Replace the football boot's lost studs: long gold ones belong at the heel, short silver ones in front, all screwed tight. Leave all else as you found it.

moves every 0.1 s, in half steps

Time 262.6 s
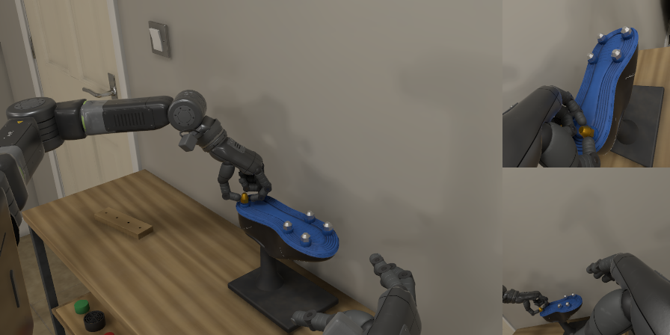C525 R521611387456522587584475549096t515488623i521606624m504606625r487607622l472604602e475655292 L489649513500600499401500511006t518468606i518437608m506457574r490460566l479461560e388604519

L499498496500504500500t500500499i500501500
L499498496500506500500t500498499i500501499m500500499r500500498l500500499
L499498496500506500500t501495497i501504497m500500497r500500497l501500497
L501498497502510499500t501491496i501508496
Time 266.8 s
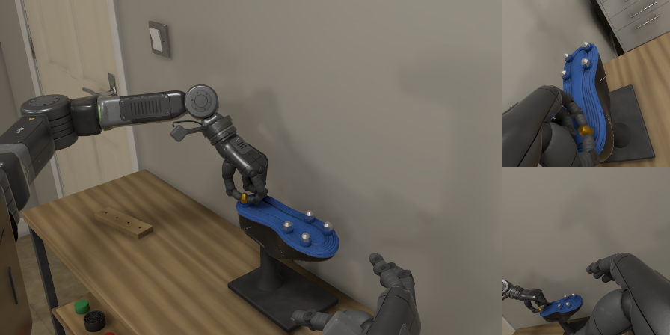C525 R521611387456522587584475549096t515488623i521606624m504606625r487607622l472604602e474655292 L489649513500600500422500563003t518466606i518440607m506457568r490460560l479460554e395603519

L502498493500604500500t500494497i501506497m500500497l500500498e587498492
L500498494499588498500t499495497i501505497m500500497r500499497l500499498
L500498494500558500500t500495498i501504498m500500497l500499498
L499498496502528499500t500496498i501503499m500499498r500499498
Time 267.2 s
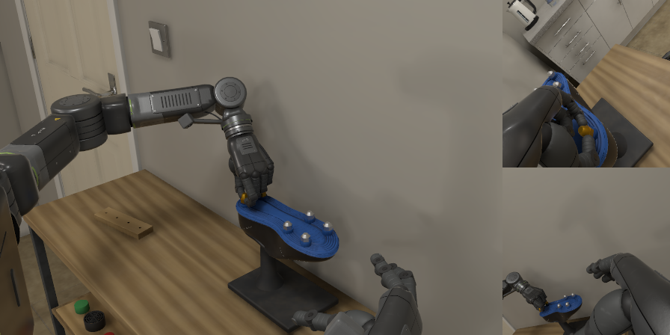C525 R521611387456522587584475549096t515488623i521606624m504606625r487607622l472604602e475655292 L490649512501600499464501593004t518467606i518441607m506457564r490459557l478459552e410603518

Ll500499499
Lt499496498i500502499m500499500r500499500
L499498496501500502500t499497499m500500501l500500501
Li500501499m500500502r500500502
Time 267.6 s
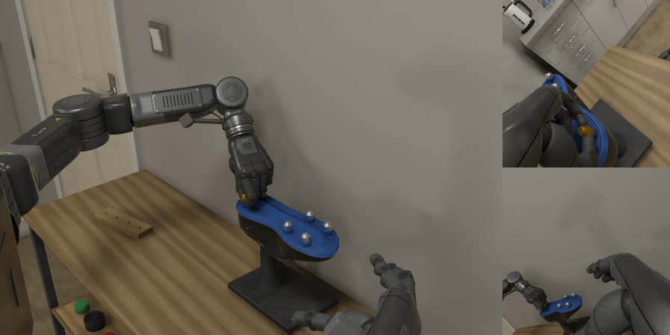C525 R521611387456522587584475549096t515488623i521606624m504606625r487607622l472604602e475655292 L489649512500600499466501594004t518467606i518440607m506456564r490458557l478459552e411603518

Lt500498499m500500502l501501502
hold
L499496496502498499500t500499500i500501500m500500499r500500499l500500499
L499496496502494499500t500501500i500499500
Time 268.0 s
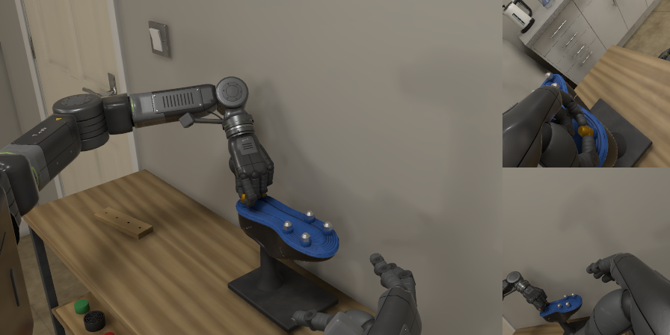C525 R521611387456522587584475549096t515488623i521606624m504606625r487607622l472604602e475655292 L490649512500600500465500594005t518468607i518440607m506456565r490458558l478459552e411603518

L499494498500484500500t500502500
L499494498500468500500t500502500i500498500
L498496501500436500500t500503500i500497500
L496498501500408500500t500503500
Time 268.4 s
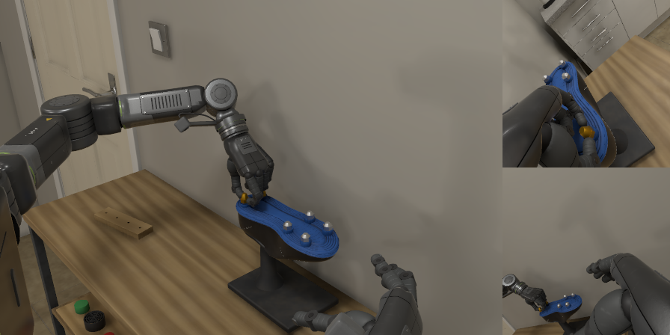C525 R521612387456522587584475549096t515488623i521606624m504606625r487607622l472604602e475655292 L490649513500600500438500578009t518471607i518437607m506456564r490458557l478459552e404603519

L494498500500398500500
L496498499500400500500i499498500m500501504r500500502l501501503
L497498499499412498500t499500499m500500506r500503503l500501503
L499496498499426498500m500500506r500501506
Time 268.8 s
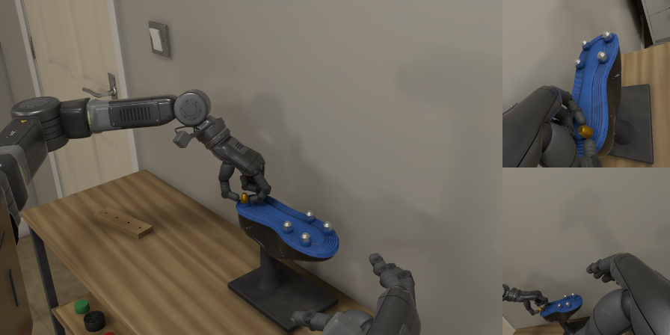C525 R521611387456522587584475549096t515488623i521606624m504606625r487607622l472604602e475655292 L489649513500600499403500524012t517472606i518435607m506456569r490460560l478460554e390604519

L501496497499454498500t500499500m500500506l501501505
Lr500500503
L499498498500496500500r500500502l501501504
Lm500500501r500500502
Ll500500501
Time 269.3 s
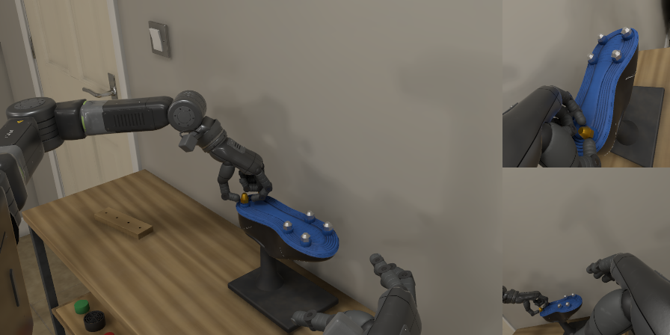C525 R521611387456522587584475549096t515488623i521606624m504606625r487607622l472604602e475655292 L489649513501600499401501510011t518471607i518435607m506457573r490460565l479461559e387604519

Lt500495500i501504501m500500501r500500502
L499498498501502502500
L499500498501504502500t500497500i500502500
L499498498502506499500t500499499i500501499m500500499r500500499
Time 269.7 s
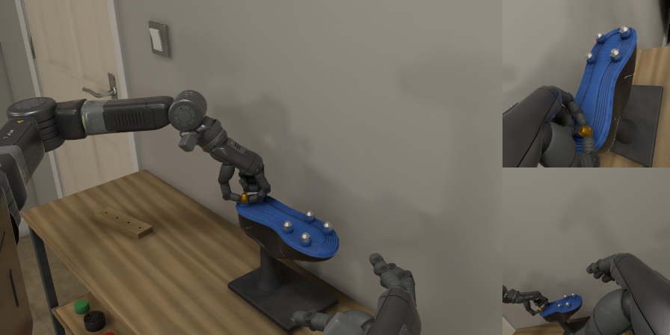C525 R521611387456522587584475549096t515488623i521606624m504606625r487607622l472604602e475655292 L489649513500600500401500512006t518468607i518438608m506457574r490460566l479461559e388604519

L499498496502506499500t500496497i500504497m500500497r500500497l500500498
L499498496500508500500t501492496i501507496l501500497
L501498497500524500500m500500497r500500497
L501498497500554500500t501492497i502508497m500500497r500500497l501499497e524492502
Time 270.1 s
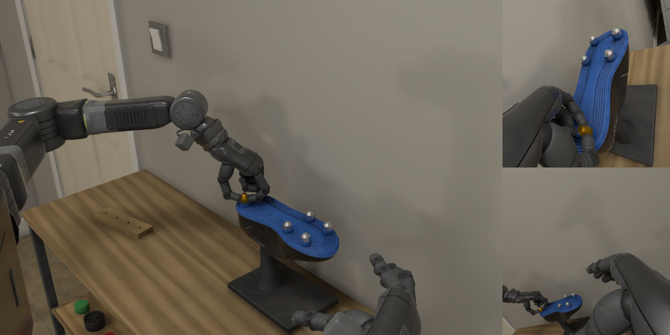C525 R521611387456522587584475549096t515488623i521606624m504606625r487607622l472604602e475655292 L489649513500600500403500524003t518466605i518439607m507457571r491460563l479461557e388604519

L501498496500582500500m500500497
L502498495500600500500m500500497r500500497l500500498
L502500493500608500500m500500497r500500497l500500498e586496497
L500498494500600500500t500493497i500507497m500500497l500500498
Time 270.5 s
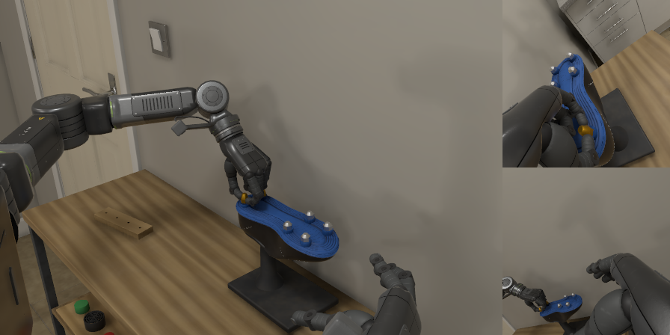C525 R521612387456522587584475549096t515488623i521606624m504606625r487607622l472604602e474655292 L489649513500600500440500580003t518466606i519440607m507457567r491460559l479460554e400603519

L500498494500582500500t500494497m500500497r499499497l500499498
L498498494500548500500i500506497m500500497l500499498
L499498496502520499500t500495498i501505498m500499498
Lt500495498i500503498r500499499l500499499
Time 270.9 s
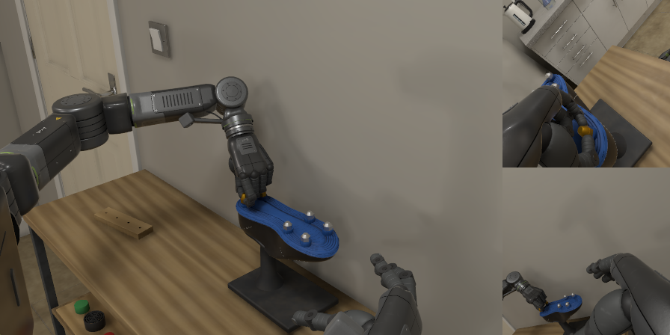C525 R521611387456522587584475549096t515488623i521606624m504606625r487607622l472604602e475655292 L489649512500600499466501594004t518467606i518440607m507456564r490459557l479459552e410603518

Lt500496499m500499499r500498499
Lt500497499m500499500
Lt500498499i500502499r500499500
L499498496500498500500t500499500i500501500m500501500r500501500
L499498496500490500500t500501500i500499500m500501500
L499496498500480500500t500502500i500498500r500501500
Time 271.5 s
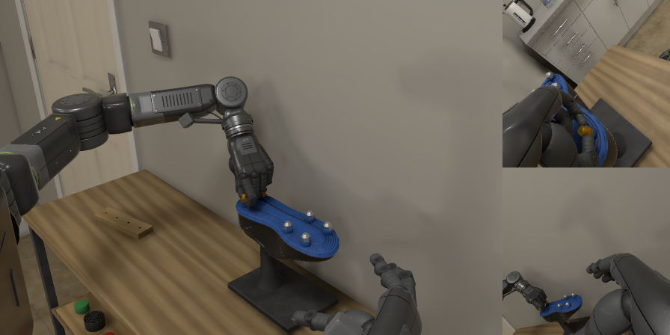C525 R521611387456522587584475549096t515488623i521606624m504606625r487607622l472604602e475655292 L489649512500600499463501593005t518467606i518440607m507456563r490459556l478459551e410603518

L497494499500460500500t500503500i500497500
L497496499500428500500t500503500i499497500
L496498499500404500500t500503500i499497500
L496498499500396500500t500501500m500500502r500501502l500501501
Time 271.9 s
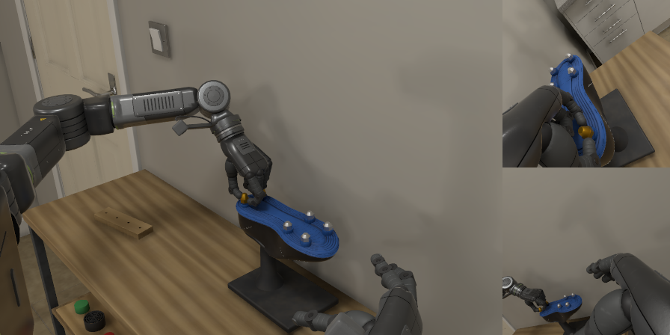C525 R521611387456522587584475549096t515488623i521606624m504606625r487607622l472604602e475655292 L489649513499600500427500568010t518471606i518436607m507456563r490459556l478459551e398603519

L496498499500402500500m500500504
L497498499501414497500m500500506r500501506l501502505
L499496498501434497500m500500506r500500504l501501505
L501496497499462498500m500500506r500500503l500501503
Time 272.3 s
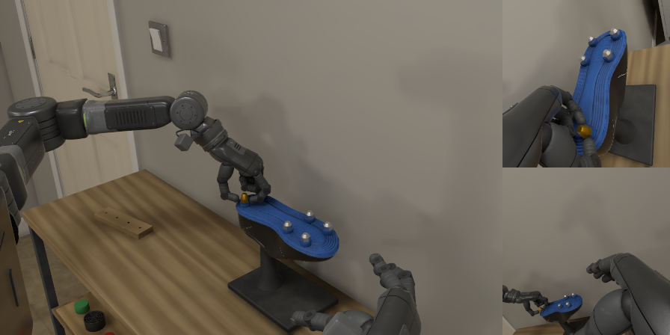C525 R521611387456522587584475549096t515488623i521606624m504606625r487607622l472604602e475655292 L489650513500600500401500516011t518471606i518435607m507456569r490460561l479461555e388604519

Lr500500502l500500502
Lm500500503r500500502l500500502
Lr500500502
Lt500499500i500501500r500500503l500500502
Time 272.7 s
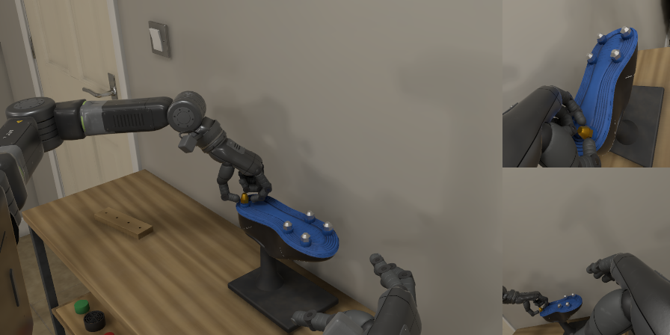C525 R521611387456522587584475549096t515488623i521606624m504606625r487607622l472604602e475655292 L489649513501600499401501510011t518471606i518435607m507456574r490460564l478461558e387604519

L499498498500502500500t500497500
L500498500501504502500t500497499i500503499r500500501
L500498500501504502500t500497500i500503500r500500501
L499496498500504500500t500500499i500501500
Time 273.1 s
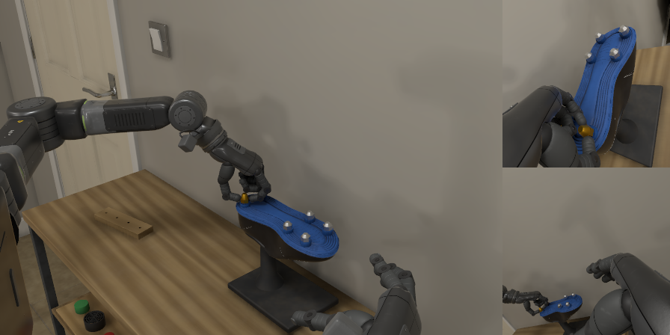C525 R521611387456522587584475549096t515488623i521606624m504606625r487607622l472604602e475655292 L489650513500600500401500512006t518468606i518438607m507456574r490460566l478461559e388604519

L501496497500506500500t500496499i501504499m500500498r500499498l501500499
L501498497500510500500t500492497i501507497m500500497r500500497l501500497
L501498497500534500500t501492497i502508497m500500497e511494502
L501498497500564500500t501491497i501507497m500500497r500500497
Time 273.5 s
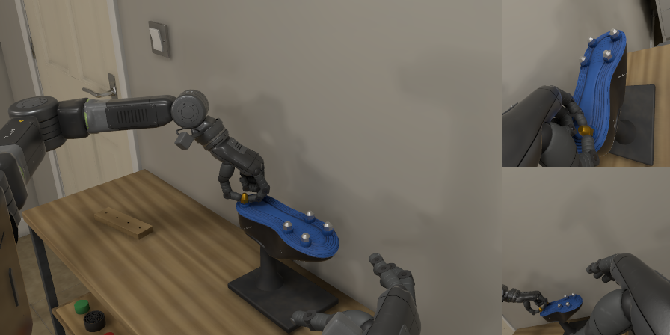C525 R521611387456522587584475549096t515488623i521606624m504606625r487607622l472604602e474655292 L489649513500600500404500528004t518466606i519440607m507456571r490460563l479461557e389603519

L501498496500588500500m500500497r500500497l501500498
L502500495500602500500i501508496m500500497l501499498e572494500
L502500493499608498500t500493496m500500497r500500497l500499498
L500498494501596497500t500494497i501507497m500500497l500500498
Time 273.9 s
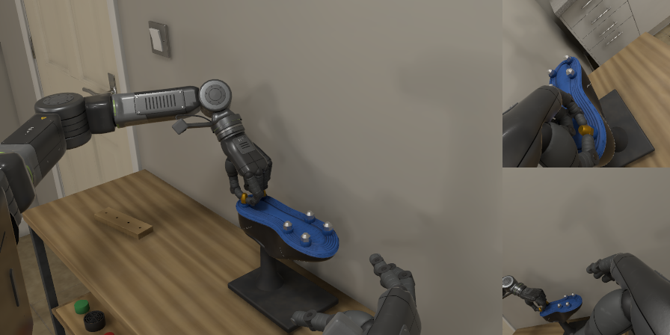C525 R521611387456522587584475549096t515488623i521606624m504606625r487607622l472604602e475655292 L489649513500600499444501583003t518466606i518440607m507456567r491460560l479460554e402602519

L500498494500572500500i501506497m500500497r500500497l500500498
L499498496500540500500t500495498m500500497r499499497l500499498
Li501504498l500499498
Lt500496498m500499498
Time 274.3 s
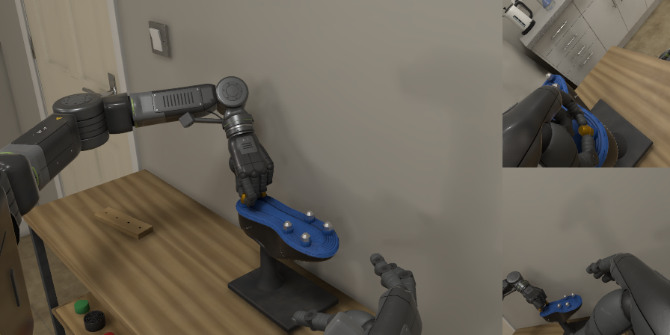C525 R521611387456522587584475549096t515488623i521606624m504606625r487607622l472604602e475655292 L490649512501600499466501594004t518466606i518440607m507456564r490459557l479459552e411602518

Lr500498499l500499499
Lt500497499i500503499r500499500
L499498496503498501500t500498499i500501499
L499498496503496501500t500501500i500499500m500501501r500501500l500501501
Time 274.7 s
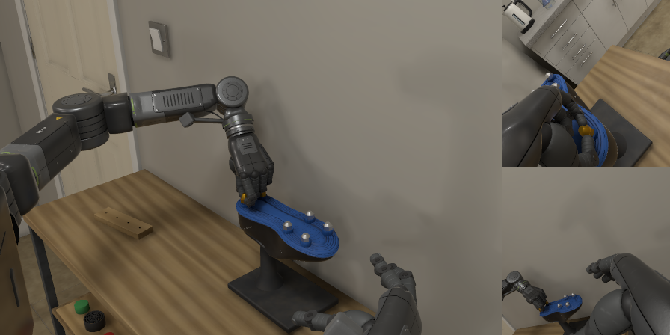C525 R521611387456522587584475549096t515488623i521606624m504606625r487607622l472604602e475655292 L490649512500600500465500594004t518467606i518440607m507455563r490458557l478458551e411602518

L499498498500488500500r500501500
L499494498500478500500t500502500i500498500
L497494499500450500500t500503501i500497500
L497498499502418499500t500504501
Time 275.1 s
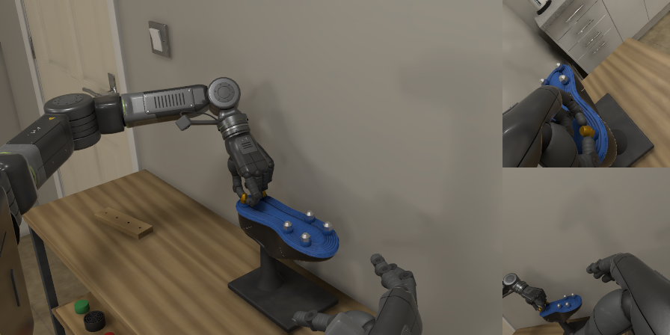C525 R521612387456522587584475549096t515488623i521606624m504606625r487607622l472604602e475655292 L490649513499600500443500582008t518470606i518437607m507456564r490459557l478459552e406603518

L496500499500400500500t500503500i500498500e410498509
L496498499499398498500i499498500m500500503r500501502l501500502
L497496499499406498500m500500506r500499505l500500503
L497498499499418498500m500500506r500500506l500501503
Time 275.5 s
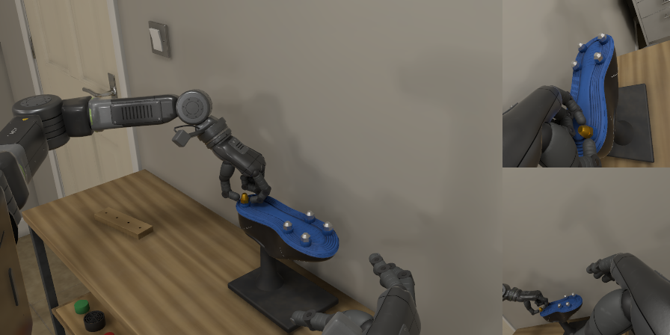C525 R521611387456522587584475549096t515488623i521606624m504606625r487607622l472604602e474655292 L489649513500600500404500529011t518472606i517435607m507456568r490459560l478459554e391603519

L499498498499442498500m500500506r500500503l501502503
Lm499500505r500500502l501502503
L499496498500492500500r500500502l501501503
hold
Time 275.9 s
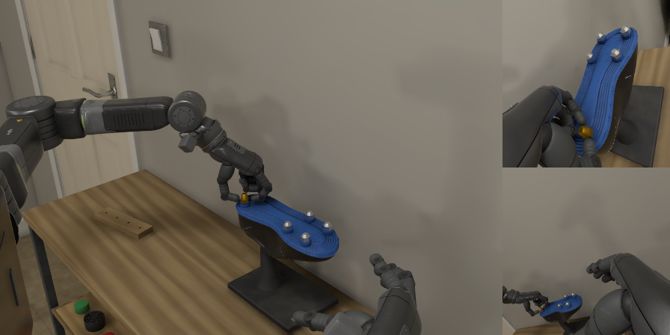C525 R521611387456522587584475549096t515488623i521606624m504606625r487607622l472604602e474655292 L489649513501600499401501511011t518472606i517434607m506457573r490459564l479462558e387603519

L499498498m500500501r500500502
Lt500497500i500502500r500500502l500499502
L499498498500502500500t500495500i501505500
L499498498500504500500
L501498497500504500500
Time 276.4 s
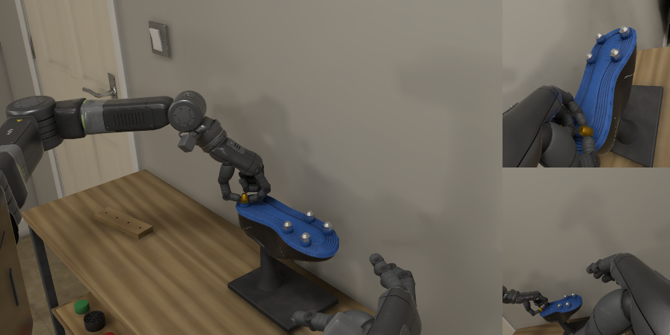C525 R521611387456522587584475549096t515488623i521606624m504606625r487607622l472604602e474655292 L489649513500600499401501512005t518468606i518438608m506457574r490459566l479461560e387603519

L501498497500506500500t500501500i499500500
L501498497500508500500t500500499i500502499m500500499r500500499l500500499
L501498497500514500500t501496497i501505497m500500497r500500497l500500497
L501498497501540502500t501493496i502508496l501500497
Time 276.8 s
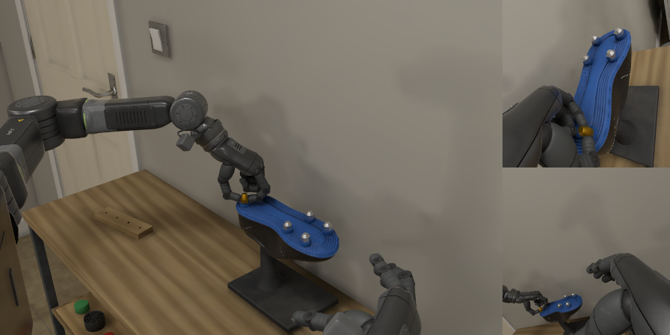C525 R521611387456522587584475549096t515488623i521606624m504606625r487607622l472604602e474655292 L489650513500600499402500521004t518468605i519440606m506457572r490459564l479461558e388603519

L501498497503570501500m500500497r500500497
L501498496500592500500t500492497i501508497m500500497r500500497l501499498
L501498496500606500500m500500497l500500498e576490498
L500498494499604498500m500500497r500500497l500500498
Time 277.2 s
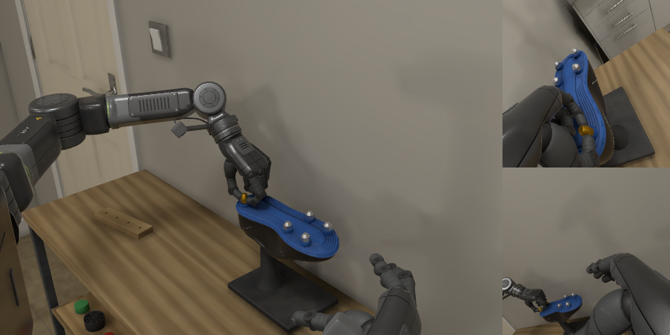C525 R521611387456522587584475549096t515488623i521606624m504606625r487607622l472604602e475655292 L489649513500600500434500575004t518467606i518440607m506457568r490460561l479460555e399602519

L501498496501590497500t500493497i501508497m500500497r500500497l500500498
L501498496500562500500t500494497i501507497m500500497l500499498
L499498496500532500500t500496498i501506498m500500497r500499497l500499498
Lt499497498i501504498l500499498
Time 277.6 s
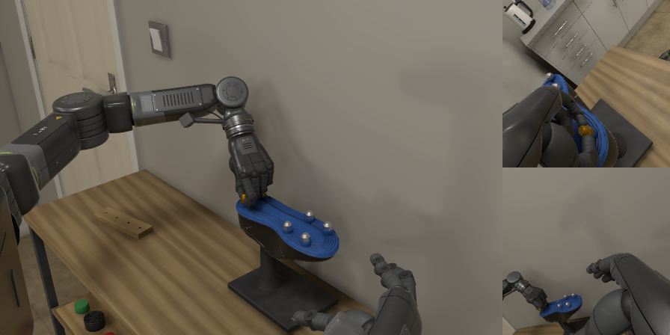C525 R521611387456522587584475549096t515488623i521606624m504606625r487607622l472604602e475655292 L490649512501600499466501594004t518467606i518441608m506457565r490459558l479459553e411602518

Lt499498499m500499498
Lt499499499i500503499m500499500r499499500
Li500502499
L499498498503498501500t500499500i500501500m500500501r500500501
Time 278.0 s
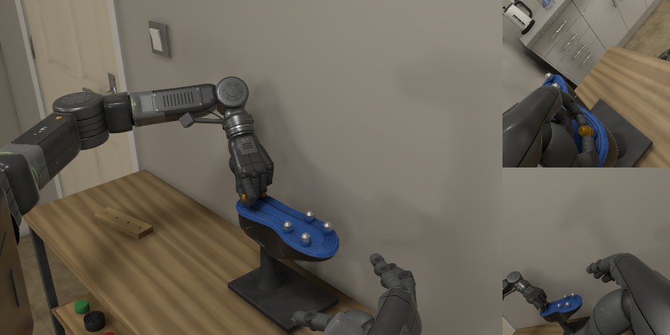C525 R521611387456522587584475549096t515488623i521606624m504606625r487607622l472604602e475655292 L490649512500600499466501594004t518467606i518440608m506456564r490458557l478459552e411602518

L499498498503494501500t500501500i500499500m500501500r501501500
L499496498500484500500i500499500
L497494499500470500500t500502500i500498500
L498496501500440500500t500503501i500497500
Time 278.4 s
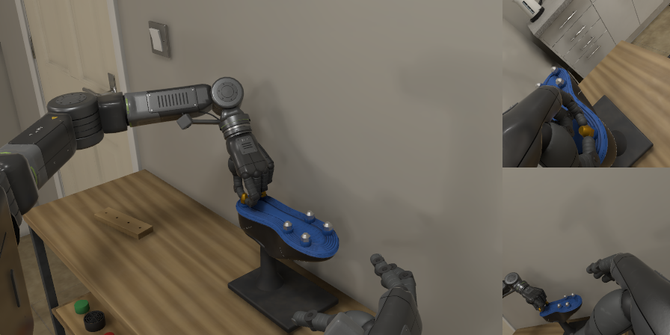C525 R521611387456522587584475549096t515488623i521606624m504606625r487607622l472604602e475655292 L490649513500600500452500588006t518469606i518439608m506457564r491459557l478459552e408602518

L498498501500412500500t500504500i500497500
L496498499500398500500t500502500i499497500m500500501r500500501l500500501
L496498499501398497500m500500505r500501503l500500503
L497498499501410497500m500500506r499501506l500501503
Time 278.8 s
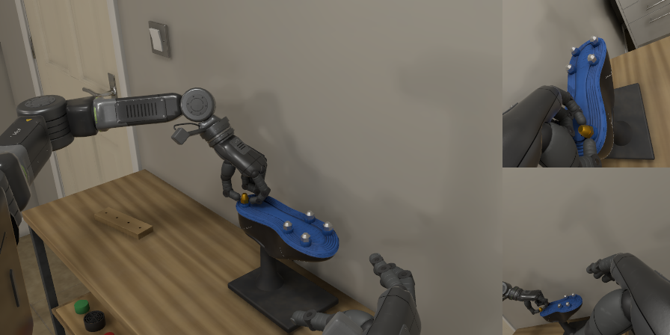C525 R521611387456522587584475549096t515488623i521606624m504606625r487607622l472604602e475655292 L489650513500600500407500538011t518472607i517435608m506457567r491460559l478459554e393603519

L499496498499424498500m500500506l501503504
L501496497499452498500m500500505l501502503
L499498498499478498500m500500504r500500502l501501503
L499498498r500500502l500500502
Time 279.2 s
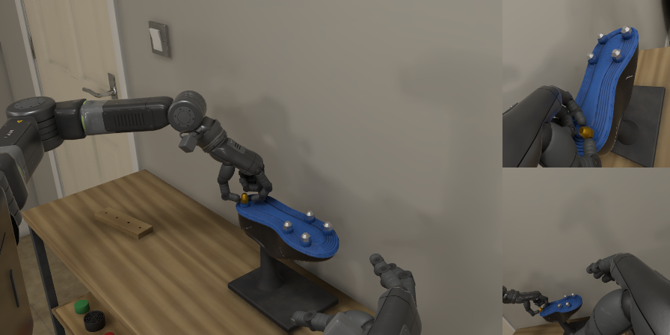C525 R521611387456522587584475549096t515488623i521606624m504606625r487607622l472604602e475655292 L489649513501600500400501510011t518472607i517435608m506457573r490460564l479461557e387604519

hold
Lr500499502l500500501
Lt500495500i501505500l500500501
L499498496501504502500t499498499i500502499
Lt499499500i500501500
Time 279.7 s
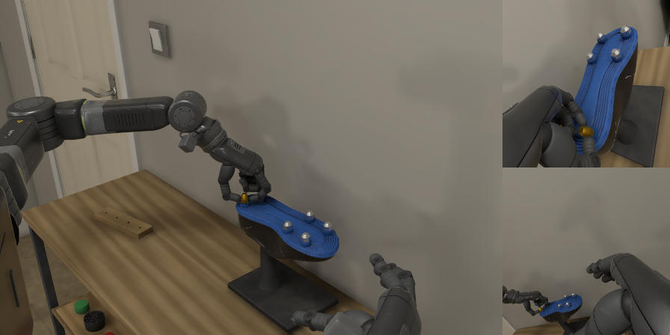C525 R521611387456522587584475549096t515488623i521606624m504606625r487607622l472604602e475655292 L489649513500600500401500511007t518469606i518438607m506457574r490460566l479461559e388604519

L499498496500506500500i500501500
L499498498500506500500t501497499i501505499m500500499r500500499
L499498498500508500500t501493497i501508497m500500497r500500497l501499498
L501498497500520500500t500497500i500501500m500500501r500501500l500500501e507494502
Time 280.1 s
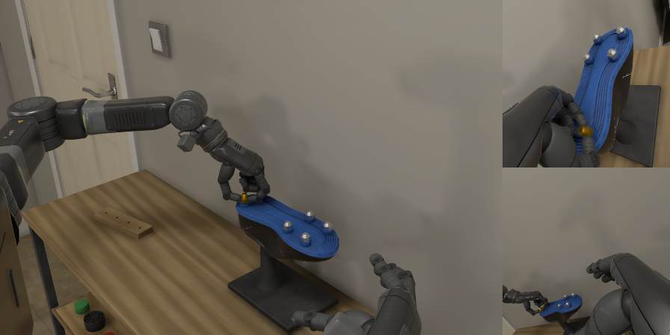C525 R521611387456522587584475549096t515488623i521606624m504606625r487607622l472604602e475655292 L489650513500600500401500517004t518467606i518440607m506457572r490460565l479461558e388604519

L501498496500552500500t500499499i500501499m500500501l500500501
L501498496500578500500t500495498i501505498m500500499r500500498l500500499
L501498497500598500500t501492496i502508496m500500497r500500497e564494501
L502496495500610500500t501493497m500500497l501499497
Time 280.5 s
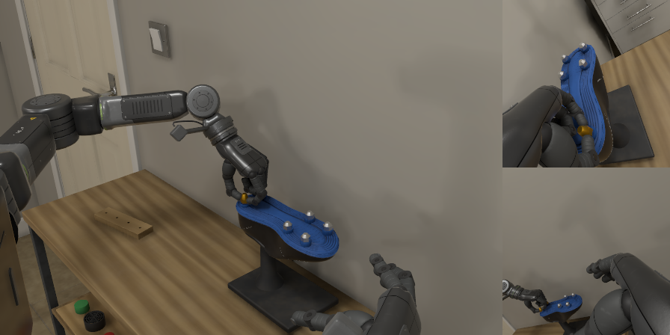C525 R521611387456522587584475549096t515488623i521606624m504606625r487607622l472604602e474655292 L489650513499600500425500566003t518467606i519440607m506457571r490460563l479461557e395602519

L502496495501602497500m500500497r500500497l501499497
L500496494499584498500i500507497m500500497
L501496496499552498500t500495498i500506498m500500497r500500497l500500498e550494491
L499496496500522500500i501505498m500500497r500500497l500500498
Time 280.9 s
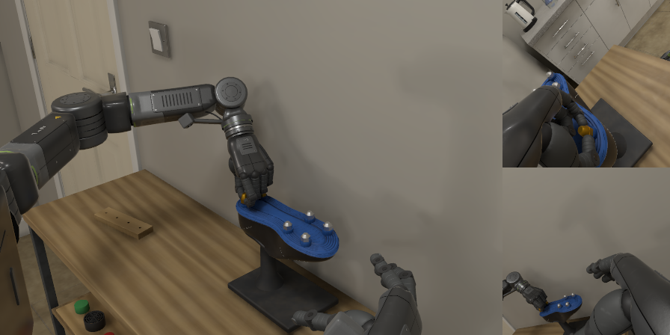C525 R521611387456522587584475549096t515488623i521606624m504606625r487607622l472604602e474655292 L489649512501600499465501594003t518467606i518441608m506457567r490460560l479460555e410602518

L499498496t500496498i501504498m500500497l500500498
Lt499498499i500503499r500499498l500499498
Li500502499m500499499
Lt500499499i500501499r500499500
L499498498502498499500t501500500i501500500m500500501r500501501l500501501
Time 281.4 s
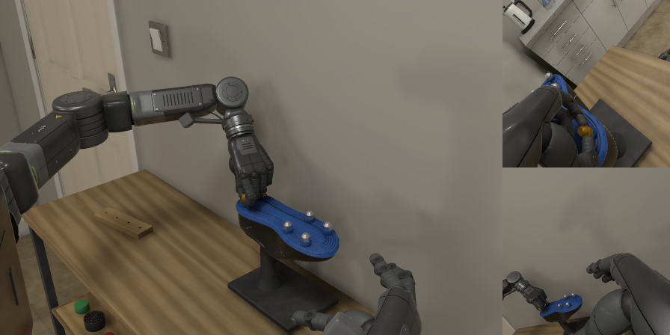C525 R521611387456522587584475549096t515488623i521606624m504606625r487607622l472604602e474655292 L489649512500600499466501594004t518467606i518440608m506456565r490459558l479459552e411601518

L499496498502492499500t500501500i500499500
L499494498500482500500t500502500i500499500
L499494498500462500500t500503500i500498500
L497496499501432502500t500503500i500497500
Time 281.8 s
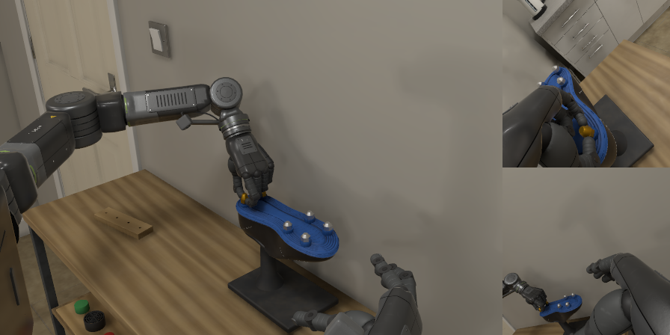C525 R521611387456522587584475549096t515488623i521606624m504606625r487607622l472604602e474655292 L490649512500600500449500586007t518470606i518438608m506457566r491461559l478460553e407601518

L496498499500406500500t500503500i500497500
L496498499500398500500i500497500m500500501r500500501l500500501
L496498499501400497500i499498500m500500504r500500502l501501502
L499498498501412497500t499500500m500500506r500499505l501501503
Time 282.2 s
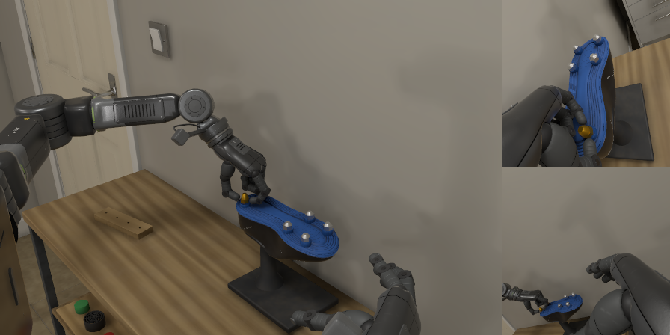C525 R521611387456522587584475549096t515488623i521606624m504606625r487607622l472604602e474655292 L489650513500600500406500534011t518472606i518435608m506457568r491461560l479461555e392602519

L499496498499432498500m500500506l501501503
L499496498499460498500m500500504
L499498498r499500502l500500502
Lm500500501r499500502
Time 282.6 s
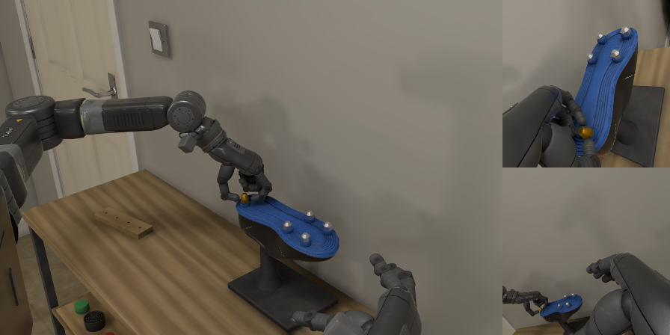C525 R521611387456522587584475549096t515488623i521606624m504606625r487607622l472604602e474655292 L489649513501600500401501510011t517472606i517435608m506457573r490460564l479461558e387603519

hold
Li500501500r500500501l500500502
Lt500495500i500505500m500499501
L499498498501504502500
hold
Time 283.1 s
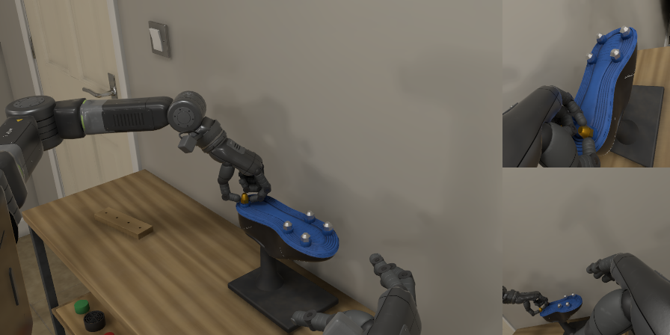C525 R521611387456522587584475549096t515488623i521606624m504606625r487607622l472604602e474655292 L489649513500600500401500512007t517469606i518438608m506456574r490460566l479461560e387603519

L499498498500504500500i500502500
L501498496500506500500t500500499i500502499l500499499
L501498497500510500500t501497497i501506497m500500497r500500498l501499498
L501498497500530500500t501493496i502509495r500500497l501500497
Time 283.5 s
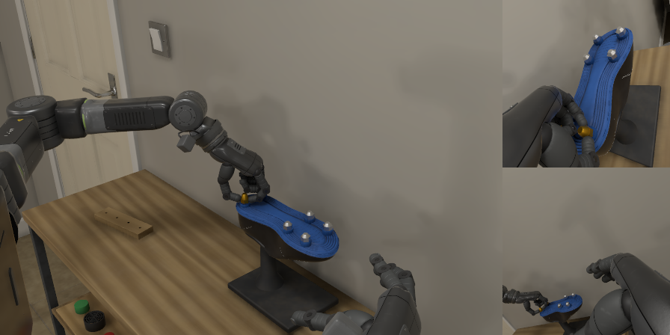C525 R521611387456522587584475549096t515488623i521606624m504606625r487607622l472604602e474655292 L489650513500600500401500516005t517468606i518440608m506456574r490460565l479461559e388603519

L501498497500560500500t501493497i501507496m500500497l501500497
Re502500499 L501498496500584500500t500493498i501508497m500500497r500500497e549492501
L501498496500602500500t500494498i501507497m500500497r500500497l501500497
L501498496500608500500t500495498m500500497
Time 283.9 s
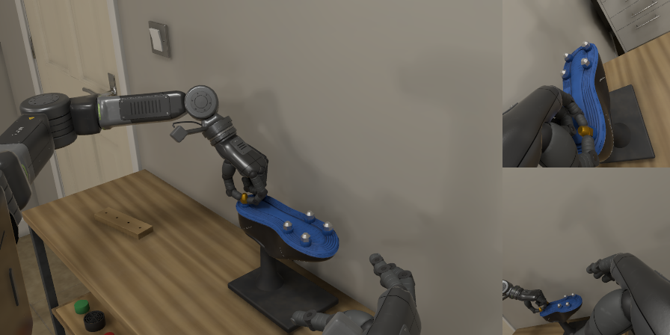C525 R521611387456522587584475549096t515488623i521606624m504606625r487607622l472604602e474655292 L489649513500600500422500563004t518467606i518440608m507456569r490460562l479461556e397602519

L501498496499596498500t500496498i501506497m500500497r500500497l500500498
L501498496499574498500t500498499i501504498m500500497r500499497l500500498
L501498496500544500500t500499499i501503499m500500497r500499498l500499499
Lm500500499r500498499
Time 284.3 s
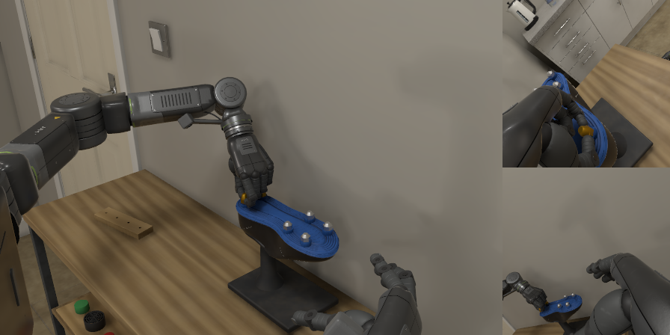C525 R521611387456522587584475549096t515488623i521606624m504606625r487607622l472604602e475655292 L490649512500600499464501593004t518467606i518441608m507456566r490460558l479461553e410602518

L499498496t500500499i500502499m500500501r500499501l500499501
Lm500500503r500499502l500500502
Lt500501500i500501499m500500504r500500502
L499498498502498499500i500501500m500500501r500500501
